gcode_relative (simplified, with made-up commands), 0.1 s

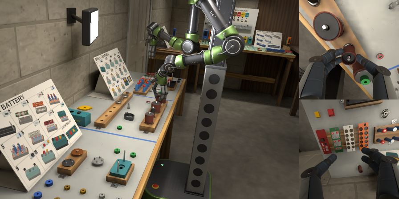R 363 -420 209, 1 0 -100, 5 100 0, 60, tips 0 -39 145, 12 38 147, -12 38 147. L 183 169 91, 0 0 -100, 78 -62 -1, 28, tips 0 24 145, 12 -21 146, -12 -22 146. Base. Camera -56 1636 648, 18 -91 -36, -97 -23 8

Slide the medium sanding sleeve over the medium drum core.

T1 G91 G1 X0.0 Y0.0 Z0.0 A0.0 B0.0 C0.0 S60.4
T2 G91 G1 X-0.2 Y0.1 Z-1.2 A0.0 B0.0 C0.0 S13.3
